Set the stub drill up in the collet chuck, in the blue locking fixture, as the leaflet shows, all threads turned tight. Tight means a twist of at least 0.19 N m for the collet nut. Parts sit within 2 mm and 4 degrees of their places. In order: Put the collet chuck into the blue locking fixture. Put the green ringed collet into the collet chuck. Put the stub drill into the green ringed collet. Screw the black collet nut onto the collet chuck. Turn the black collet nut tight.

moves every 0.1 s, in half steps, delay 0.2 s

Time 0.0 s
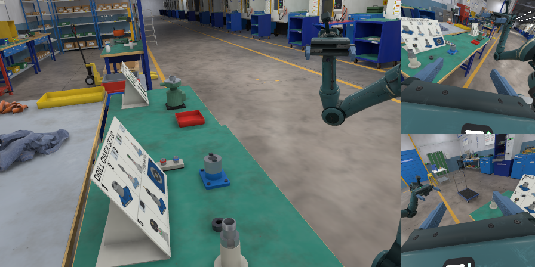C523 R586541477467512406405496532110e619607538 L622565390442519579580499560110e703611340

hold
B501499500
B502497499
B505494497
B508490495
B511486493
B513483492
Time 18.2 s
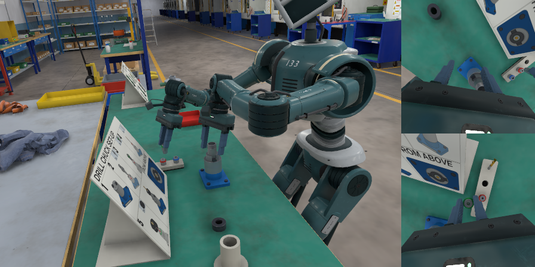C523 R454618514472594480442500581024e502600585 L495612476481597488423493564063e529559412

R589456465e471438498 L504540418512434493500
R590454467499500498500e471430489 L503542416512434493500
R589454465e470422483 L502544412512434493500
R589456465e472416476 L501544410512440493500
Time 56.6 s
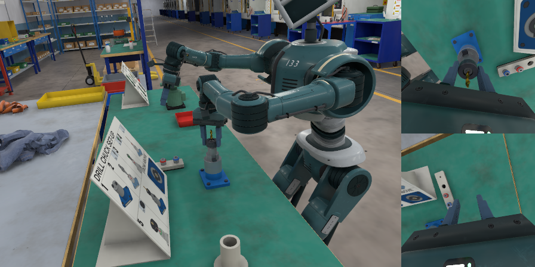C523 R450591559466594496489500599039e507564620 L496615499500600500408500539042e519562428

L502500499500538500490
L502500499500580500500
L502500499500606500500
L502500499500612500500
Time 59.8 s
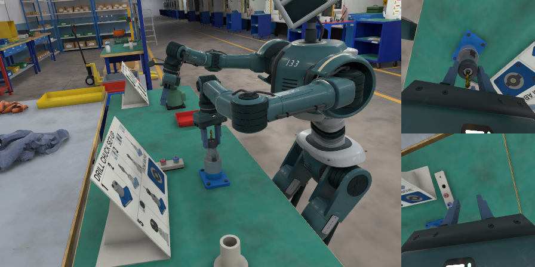C523 R450591559466594496489500599039e507564620 L496615499500600500415500448042e519562428

hold
hold
L500500500500496500500
L500500500500462500500e499494503
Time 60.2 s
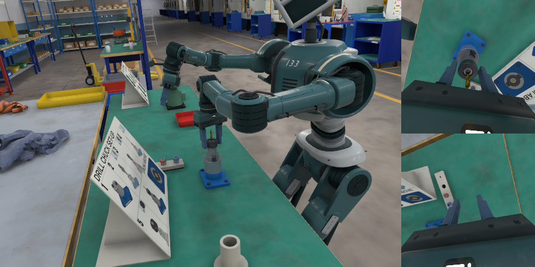C523 R450591559466594496489500599039e507564620 L496615499500600500415500448051e519562428

L500500500500420500500
L500500500500396500500
L500500500499388498500
L500500500499386498500
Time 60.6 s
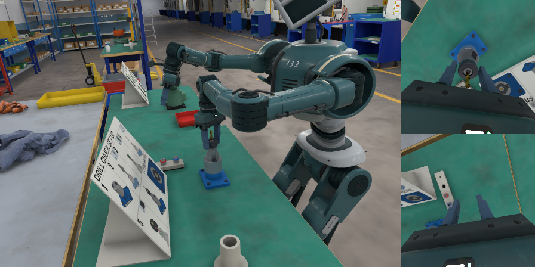C523 R450591559466594496489500599039e507564620 L496615499500600500440500420051e519561428

L500500500500388500500
L500500500498390501500
L500500500498388501500
L500500500500388500500
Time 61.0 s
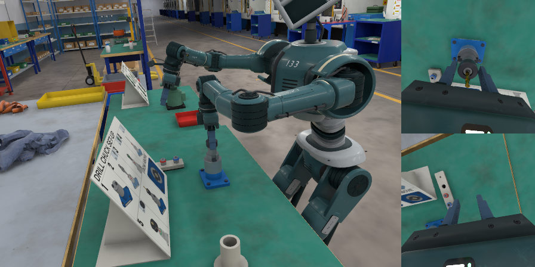C523 R450591559466594496489500599039e507564620 L496615499500600500518500402051e519562428

L500500500500388500500
L500500500500388500500
L500500500500388500500
L500500500500388500500
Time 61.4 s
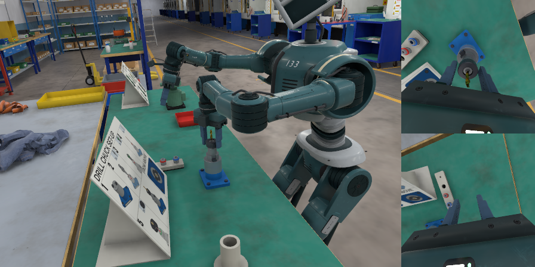C523 R450591559466594496489500599039e507564620 L496615499500600500584500445051e519562428

L500500500498388501500e499494503
L500500500497388499500
L500500500500388500500
L500500500500388500500
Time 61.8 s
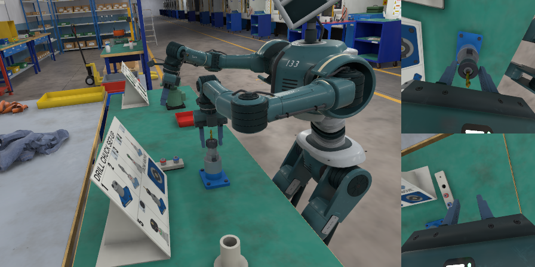C523 R450591559466594496489500599039e507564620 L496615499500600500597500524051e519562428

L500500500500388500500
L500500500500388500500
L500500500498388501500
L500500500497388499500
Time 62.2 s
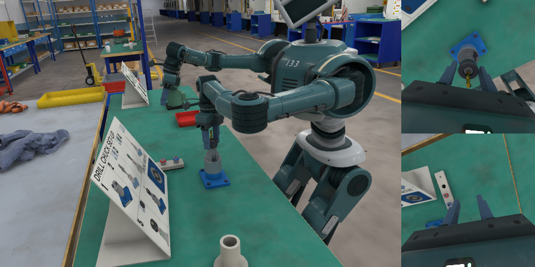C523 R450591559466594496489500599039e507564620 L496615499500600500548499587051e519562428

L500500500499388498500
L500500500500388500500
L502500499498388501500
L502500499498388501500
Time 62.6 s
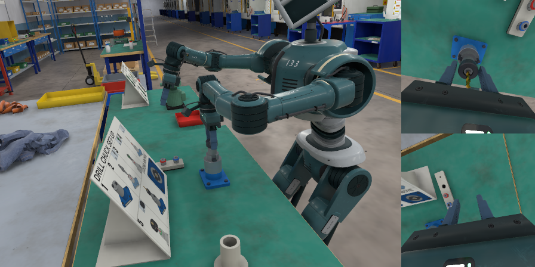C523 R450591559466594496489500599039e507564620 L496615499501600500469500595051e519563428

L500500500500392500500e500496500
L500500500500424500500
L500500500500468500500
L500500500
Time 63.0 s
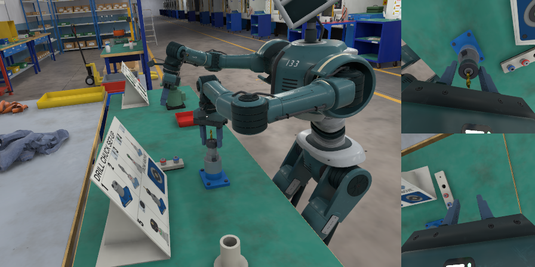C523 R450591559466594496489500599039e507564620 L496615499500600500411500545051e519563428

L500500500500500500460
L500500500500500500460
L500500500500500500460
L500500500499502498490
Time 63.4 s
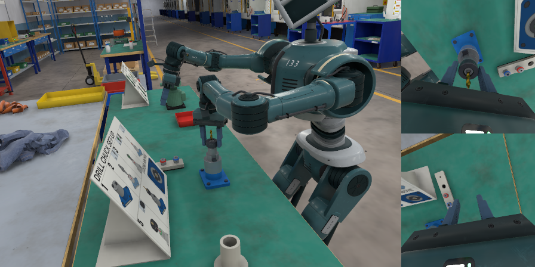C523 R450591559466594496489500599039e507564620 L496615499500600500408500539043e519563428

L500500500500504500490
L502500499500536500490
L502500499500580500500
L502500499500604500500
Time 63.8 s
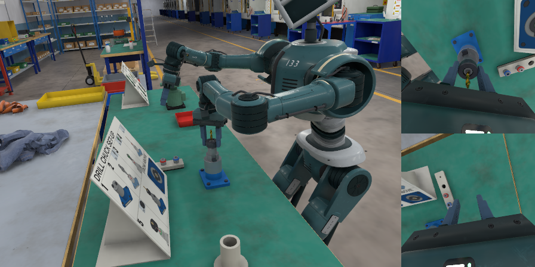C523 R450591559466594496489500599039e507564620 L496615499500600500408500540042e519562428

L502500499500612500500
L502500499502612499500
L502500499502612499500
L502500499500612500500
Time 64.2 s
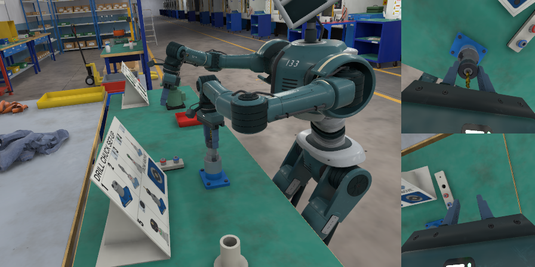C523 R450591559466594496489500599039e507564620 L496615499500600500452500588042e519562428

L502500499500612500500
L502500499499612498500
L502500499501612497500
L502500499502614499500
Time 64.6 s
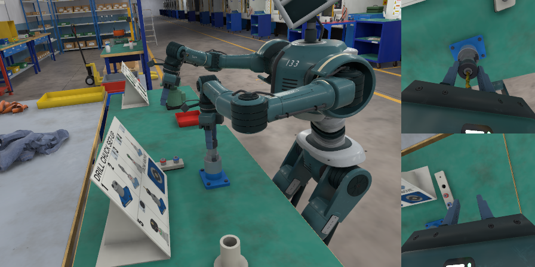C523 R450591559466594496489500599039e507564620 L496615499499600500531500595042e519562428

L502500499502612499500
L502500499499612498500
L502500499499612498500
L502500499501612497500
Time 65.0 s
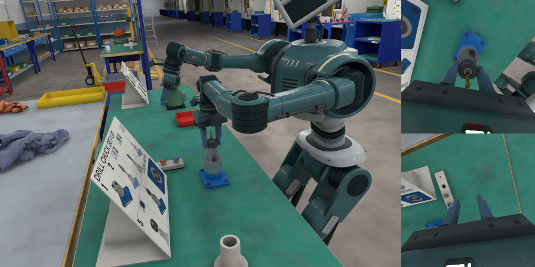C523 R450591559466594496489500599039e507564620 L496615499499600500590500543042e519562428

L501500497501612497500
L502500499501612497500
L502500499499610498500
L501500497499610498500
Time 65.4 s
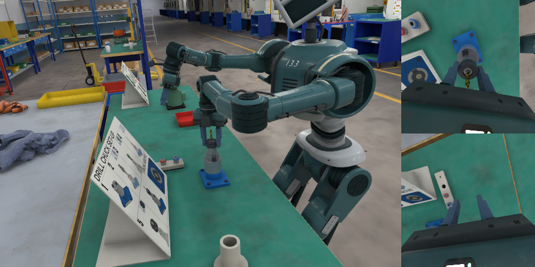C523 R450591559466594496489500599039e507564620 L496615499499600500589501454042e519562428

L501500497499610498500
L501500497499612498500
L501500497499608498500
L499500498499574498500
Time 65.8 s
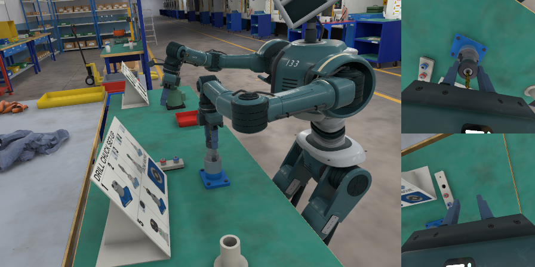C523 R450591559466594496489500599039e507564620 L496616499500600501528501404042e519562428

L499500498500534500500
hold
hold
L502500499498478501500
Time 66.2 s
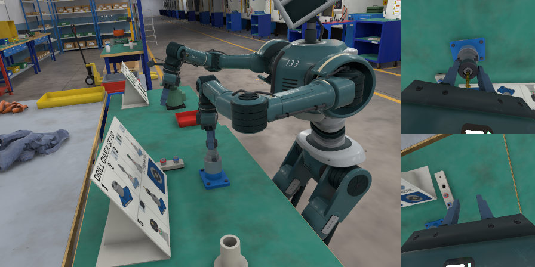C523 R450591559466594496489500599039e507564620 L496616499500600501486501401042e519562428

L502500499498454501500
L502500499499442498500e499494503
L499500498500442500500
L499500498500462500500
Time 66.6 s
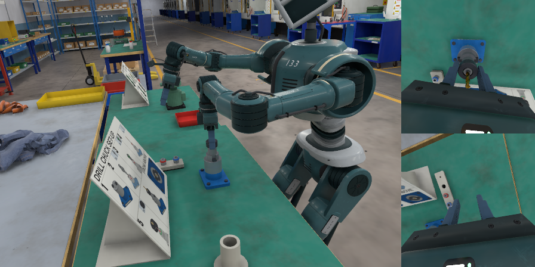C523 R450591559466594496489500599039e507564620 L496616499500600500505500400041e519562428

hold
L499500498500512500500
L499500498500530500500
L499500498500538500500
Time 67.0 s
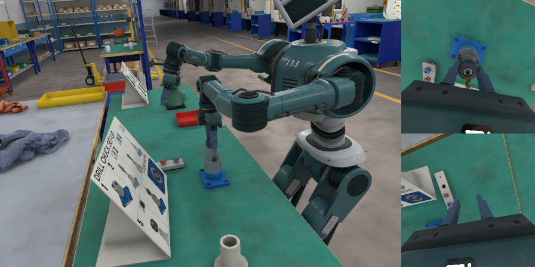C523 R450591559466594496489500599039e507564620 L496615499500600500526500404042e519561428

L499500498500540500500
L499500498500540500500
L497500499500538500500
L497500499500524500500
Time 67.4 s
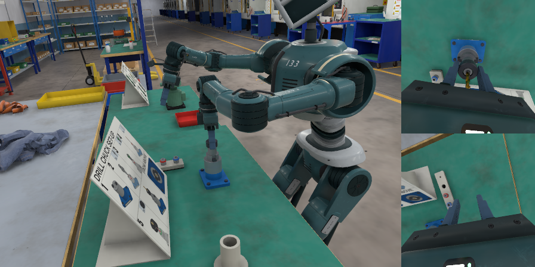C523 R450591559466594496489500599039e507564620 L496615499500600500503500400042e519561428

hold
hold
L500500500500520500500
L500500500500542500500
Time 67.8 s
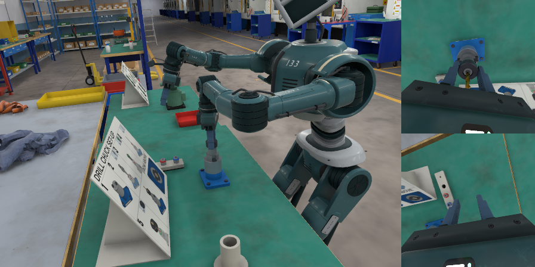C523 R450591559466594496489500599039e507564620 L496615499501600500485500401042e519561428

L500502500500552500500
L500502500500548500500
L500500500500534500500
L500500500
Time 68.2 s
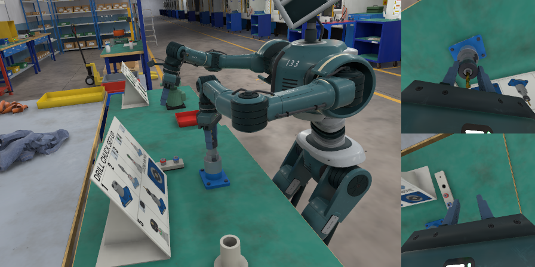C523 R450591559466594496489500599039e507564620 L496616499500600500458500409042e519561428

hold
hold
L502500499500502500515
hold
hold
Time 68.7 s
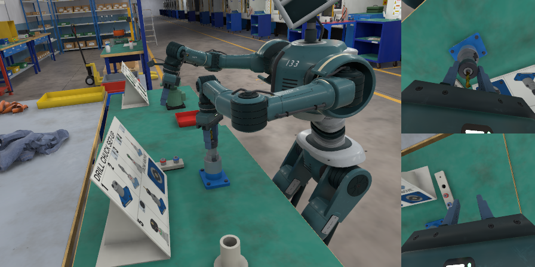C523 R450591559466594496489500599039e507564620 L496616499500600500450500414042e519561428

hold
L500488500
L500464500
L499442498501494504500
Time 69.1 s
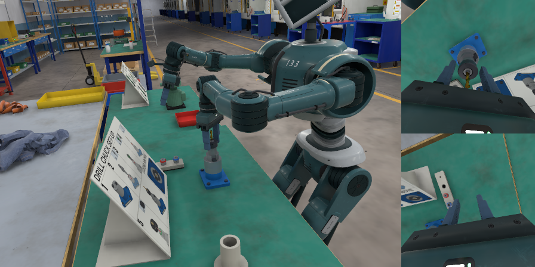C523 R450591559466594496489500599039e507564620 L496616499500600500449500414057e519561428

L499432496505486509500
L498434488509480512500
L499442475511476513500
L500456460512474515500
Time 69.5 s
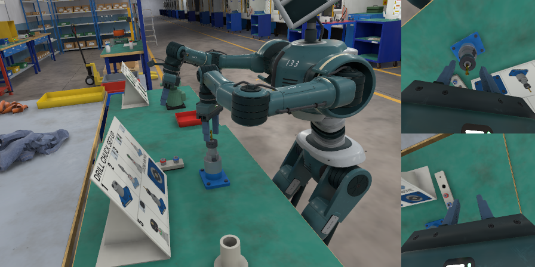C523 R450591559466594496489500599039e507564620 L496605499497600502453500412057e520556426

L500470447512472517500
L501482440512472517500
L503492437512472515500
L503498444509476514500
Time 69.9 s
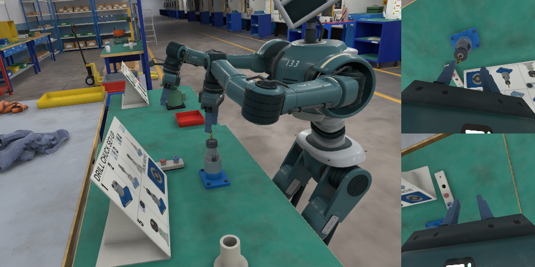C523 R450591559466594496489500599039e507564620 L496595491485598509470504405057e526553415

L501500455508482510500
L500500472505488507500
L500502487
hold
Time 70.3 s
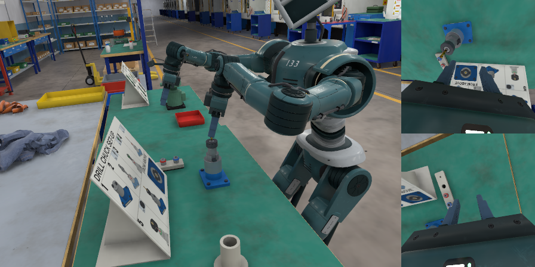C523 R450591559466594496489500599039e507564620 L497594480474596512485508401057e537554403

hold
hold
L500500528497500491500
L499502560492500484500e442478564
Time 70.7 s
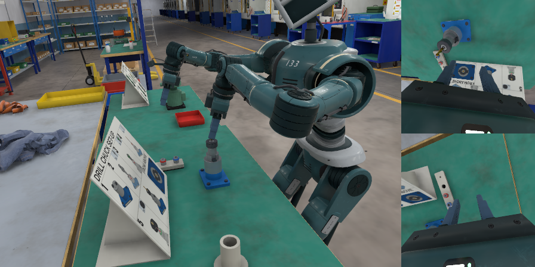C523 R450591559466594496489500599039e507564620 L496594478472595512488509401057e538555402

L497510586489502476500
L497524591488502473500
L500556570487502471500
L503582544488502473500
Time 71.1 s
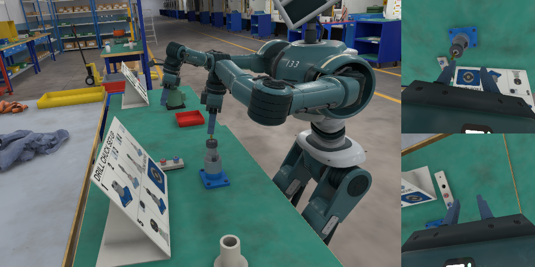C523 R450591559466594496489500599039e507564620 L496596491485599507489505401057e528552413

L502578518
L502558506499500496500
L502538499500500500500
L500526500
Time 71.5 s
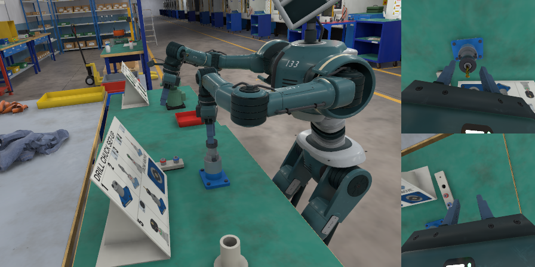C523 R450591559466594496489500599039e507564620 L496611499500600500488500401057e519558428

L498514501
L500504500
hold
hold
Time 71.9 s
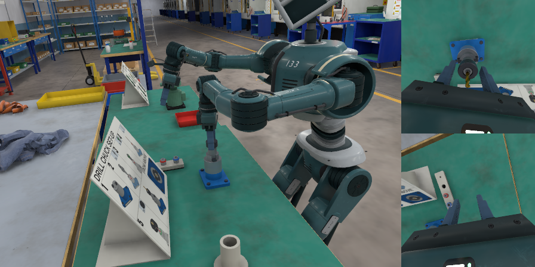C523 R450591559466594496489500599039e507564620 L496615499500600500488500401057e519561428

L500500500500500500460
L500500500500500500460
L500500500500500500460
L500500500500500500460
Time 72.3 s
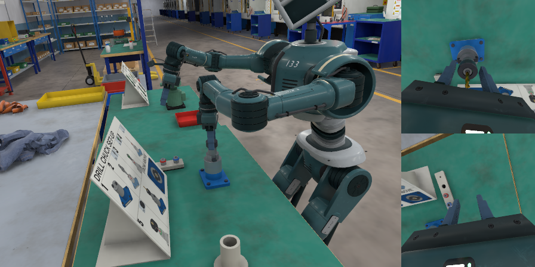C523 R450591559466594496489500599039e507564620 L496615499500600500488500401050e519561428

L500500500500500500490
L500500500500500500490
L499500498500500500490
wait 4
L500500500500478500500
L500500500500456500500
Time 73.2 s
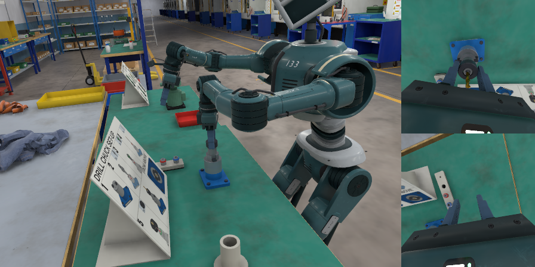C523 R450591559466594496489500599039e507564620 L496615499500600500488500401042e519561428

L499500498498448501500
L499500498498450501500
L499500498500468500500
L499500498500490500500
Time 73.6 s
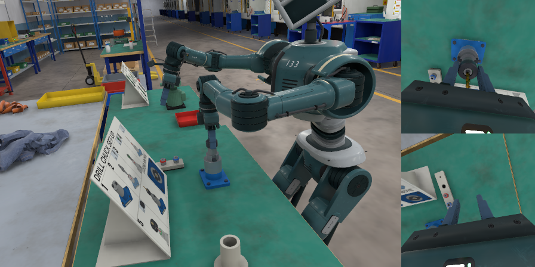C523 R450591559466594496489500599039e507564620 L496615499500600500508500400042e519561428

L499500498500514500500
L499500498498532501500
L499500498498540501500
L499500498500542500500
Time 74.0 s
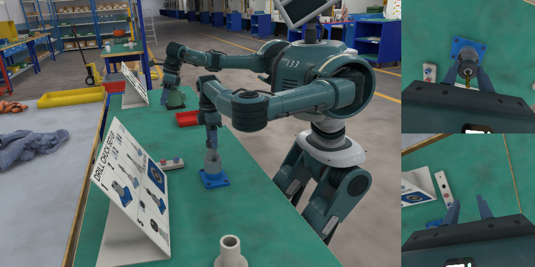C523 R450591559466594496489500599039e507564620 L496615499501600500523500403042e519561428

L499500498500540500500
L499500498500538500500
L499500498500524500500
hold
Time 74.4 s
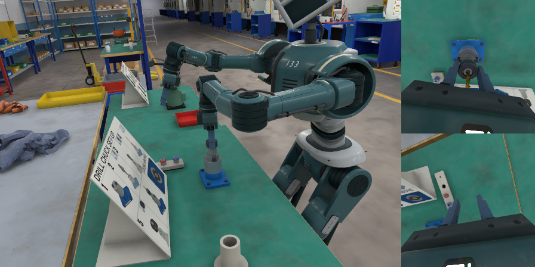C523 R450591559466594496489500599039e507564620 L496615499501600500498500400042e519561428

hold
L500500500500520500500
L500500500500536500500
L500500500500530500500
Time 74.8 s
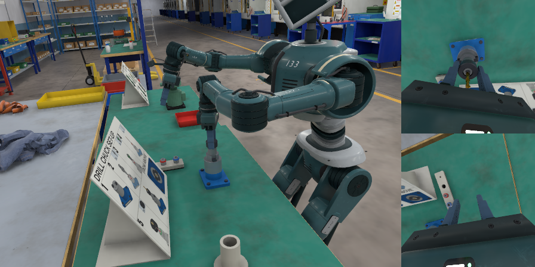C523 R450591559466594496489500599039e507564620 L496615499501600500484500401042e519561428

hold
hold
hold
L500500500500520500500
